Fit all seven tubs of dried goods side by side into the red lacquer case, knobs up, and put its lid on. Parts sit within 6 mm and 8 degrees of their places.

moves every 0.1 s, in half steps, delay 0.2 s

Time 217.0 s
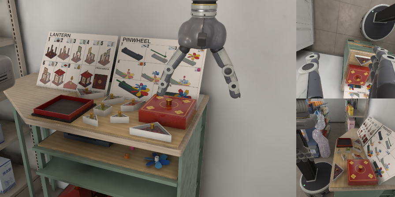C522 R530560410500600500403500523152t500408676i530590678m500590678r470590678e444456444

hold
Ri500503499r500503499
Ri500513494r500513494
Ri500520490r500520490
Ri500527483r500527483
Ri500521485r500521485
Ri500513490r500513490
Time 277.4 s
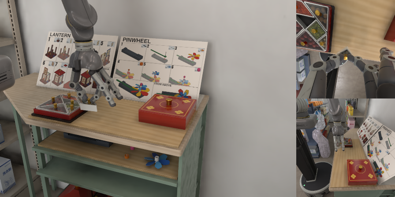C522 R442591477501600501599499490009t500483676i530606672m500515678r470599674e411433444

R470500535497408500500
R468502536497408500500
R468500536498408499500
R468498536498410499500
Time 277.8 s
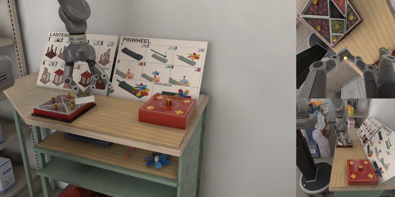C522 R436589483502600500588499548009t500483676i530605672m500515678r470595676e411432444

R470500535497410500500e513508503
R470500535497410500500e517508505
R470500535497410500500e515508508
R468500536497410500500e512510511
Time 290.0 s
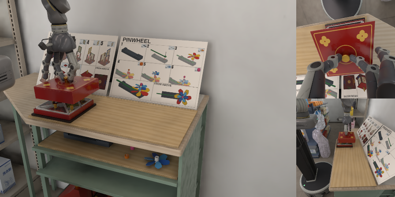C522 R414584508503600499416503555020t500478675i530595676m500520678r470599675e417437448

hold
hold
hold
R500500500
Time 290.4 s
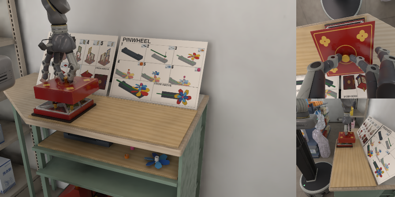C522 R415584508503600499416503555020t500478675i530595676m500520678r470599675e417437448

hold
hold
hold
R497498497
R495498493
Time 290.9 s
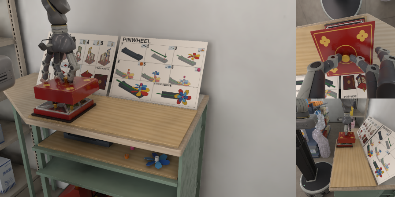C522 R415584508503600499416503555020t500478675i530595676m500520678r470599675e417437448

R492498488
R489500482502498501500
R487502481
R490504484
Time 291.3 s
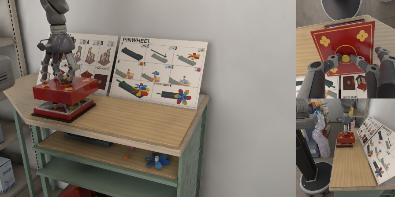C522 R413584506502600499416503554020t500478675i530595676m500520678r470599675e416436447

R492512488
R495518493
R497522497
R500522500
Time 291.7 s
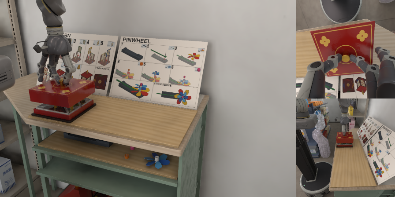C522 R411586503502600499416502554020t500478675i530595676m500520678r470599675e415436447

R500520500
R500518500
R500516500
R500516500
